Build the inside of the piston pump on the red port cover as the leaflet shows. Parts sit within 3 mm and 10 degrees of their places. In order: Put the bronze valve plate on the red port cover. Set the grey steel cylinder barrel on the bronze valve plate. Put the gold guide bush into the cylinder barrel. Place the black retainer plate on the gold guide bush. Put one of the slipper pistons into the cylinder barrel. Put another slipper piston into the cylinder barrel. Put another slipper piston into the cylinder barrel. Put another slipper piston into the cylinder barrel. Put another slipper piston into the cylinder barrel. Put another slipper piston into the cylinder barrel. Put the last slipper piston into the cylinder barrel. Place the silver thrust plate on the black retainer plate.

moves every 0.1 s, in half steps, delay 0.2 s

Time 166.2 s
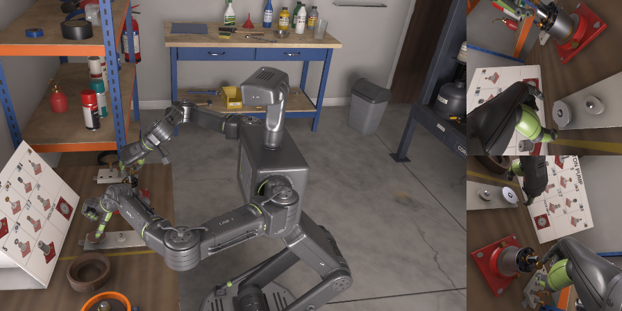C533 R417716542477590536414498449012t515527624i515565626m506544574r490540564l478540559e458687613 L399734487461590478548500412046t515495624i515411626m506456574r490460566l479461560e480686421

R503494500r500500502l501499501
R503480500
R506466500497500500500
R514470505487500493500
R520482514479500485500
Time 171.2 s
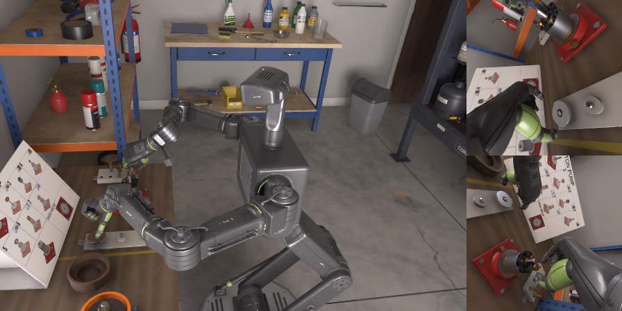C533 R421711538474587542410494457013t515527624i515566626m506544574r490540566l479539560e454682605 L399734487461590478548500412046t515495624i515411626m506456574r490460566l479461560e479686421

R500510500504502504500
R499512504e501494501
R501514504e503494506
R501504501
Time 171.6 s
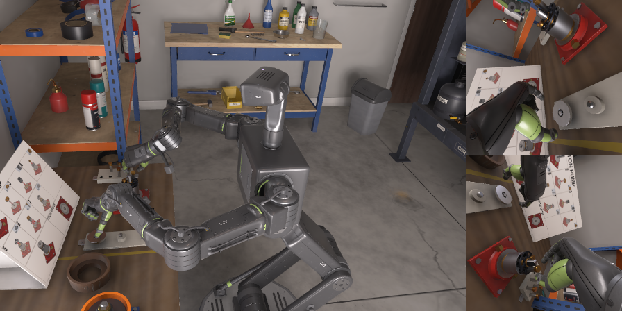C533 R420714538472584546410493458013t515527624i515566626m506544574r490540566l479539560e454680603 L399734487461590478548500412046t515495624i515411626m506456574r490460566l479461560e480686421

hold
hold
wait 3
R501502501
R500504503
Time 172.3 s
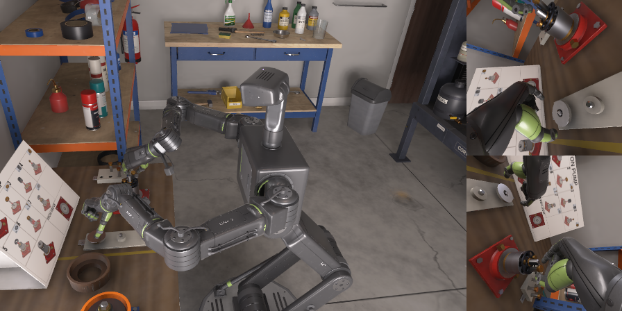C533 R420715538472584546410493458013t515527624i515566626m506544574r490540566l479539560e454680603 L399734487461590478548500412046t515495624i515411626m506456574r490460566l479461560e480686421

hold
hold
R503498500t500504500i501494500
hold
Rt500504500i501494500
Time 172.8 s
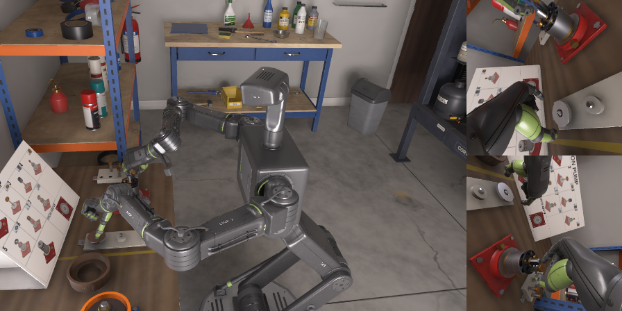C533 R420716539472584546410493458012t515527624i515566626m506544574r490540566l479539560e454680604 L399734487461590478548500412046t515495624i515411626m506456574r490460566l479461560e480686421

Rt500504500i501494500
Rt500504500
Rt500502500i500496499
Rt500508497i501490496m500500498r500500498l500500498
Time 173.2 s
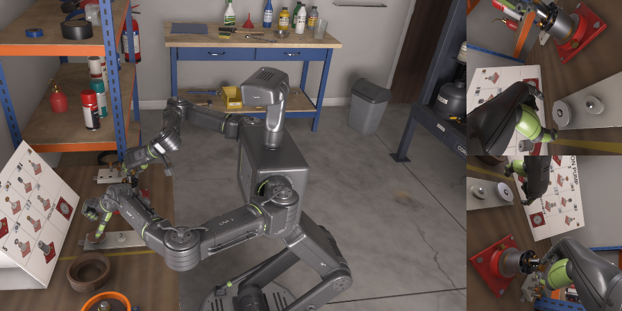C533 R420716539472584546410493458005t515531624i516560626m506544574r490540566l479539560e454680604 L399734487461590478548500412046t515495624i515411626m506456574r490460566l479461560e480686421

Rt501511496i502487495m500500497r500500497
Rt501507497i501493497l501500497
Rt501507498m500500497r500500497
Rm500500497r500500497l501501497
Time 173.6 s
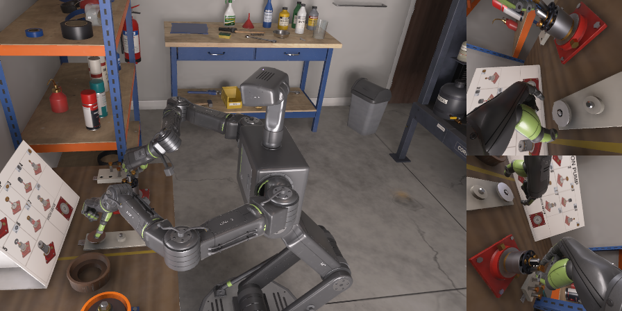C533 R420716539472584546410493458004t515532624i516558625m506544572r490540564l479539558e454680604 L399734487461590478548500412046t515495624i515411626m506456574r490460566l479461560e480686421

Ri501493498m500500497r500500497
hold
Rm500500497r500500497l500500498
R501496501497500497500
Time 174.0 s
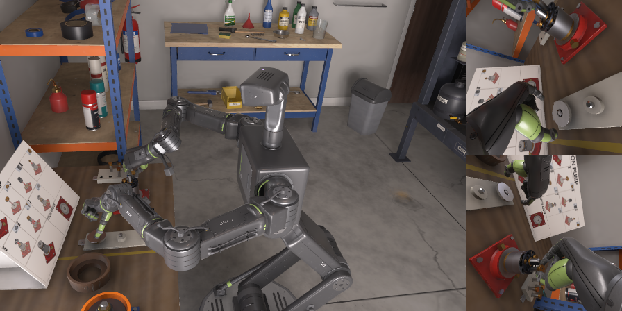C533 R420716539472584546410493458004t515532624i516559625m506544569r490540560l479540555e454680604 L399734487461590478548500412046t515495624i515411626m506456574r490460566l479461560e480686421

R500496503494500494500
R499496504494500494500m500500497r500501499l500501499
R499494504493500496500
R499494504491500494500
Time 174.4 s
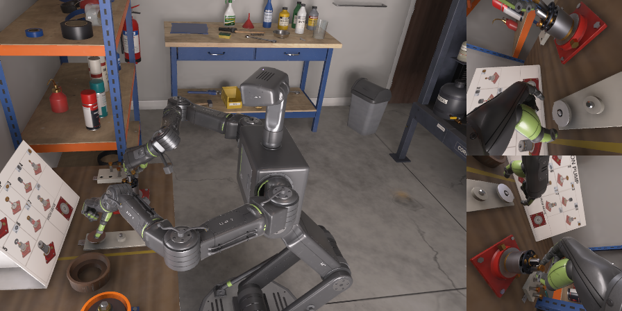C533 R420716539474587543410494458004t515532624i516559625m507544566r491540558l479540553e455681606 L399734487461590478548500412046t515495624i515411626m506456574r490460566l479461560e480686421

R499496504491500494500r499501499l500501499
R499496504493500496500
R499496504494500494500
R500496503494500494500r500502499
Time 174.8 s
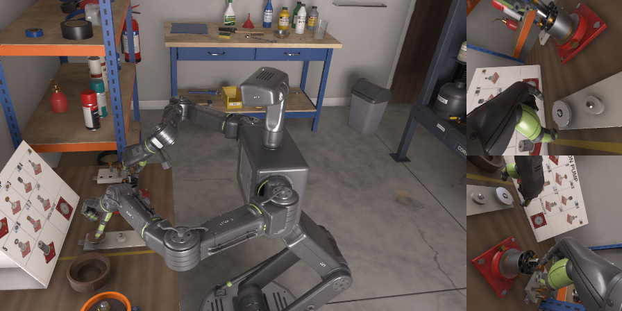C533 R419715540478590538409495458004t515532624i516559625m507544564r490541557l478542552e456681609 L399734487461590478548500412046t515495624i515411626m506456574r490460566l479461560e480686421

R500496503493500496500
R499496504493500496500
R499496504494500494500
R500496503494500494500
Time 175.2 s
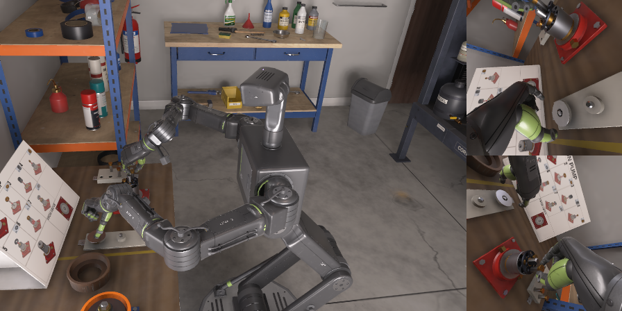C533 R418715540482593533409497458004t515532624i516559625m507544564r490543556l478542552e457682611 L399734487461590478548500412046t515495624i515411626m506456574r490460566l479461560e480686421

R500496503494500497500
R500496503494500497500
R500498503494500494500
R499498504494500494500
